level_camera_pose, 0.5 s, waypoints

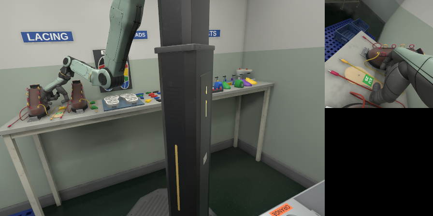R -649 234 929, -4 100 6, -96 -2 -26, 29, tips 22 23 129, 22 90 130, 8 53 90, -14 49 80. Base. Camera 1111, -2 31 95, 100 7 0
R338559482496600506404498474029t500500500i500500500m500500500r500500500 B500500500

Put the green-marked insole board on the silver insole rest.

R337563484496600506404498474029
